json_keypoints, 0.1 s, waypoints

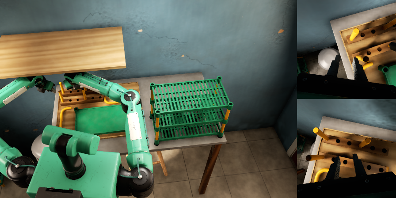R 700 222 132, 39 21 -90, 57 -82 6, 32. L 663 362 129, 38 -9 -92, -25 -97 -2, 32. Base. Camera -434 -331 1363, 66 6 -75, 9 -100 0
{"right": {"points": [653.5, 197.0, 239.4, 685.5, 243.5, 130.4, 715.1, 201.1, 133.3]}, "left": {"points": [617.2, 371.9, 238.8, 656.9, 336.7, 128.1, 669.9, 386.7, 128.9]}, "base": [0.0, 0.0, 0.000]}

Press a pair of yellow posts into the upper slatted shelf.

{"right": {"points": [704.6, 150.7, 248.9, 727.8, 203.4, 140.5, 760.7, 163.5, 140.5]}, "left": {"points": [656.7, 343.6, 248.3, 702.3, 309.2, 139.7, 713.1, 359.0, 140.5]}, "base": [0.0, 0.2, -0.001]}
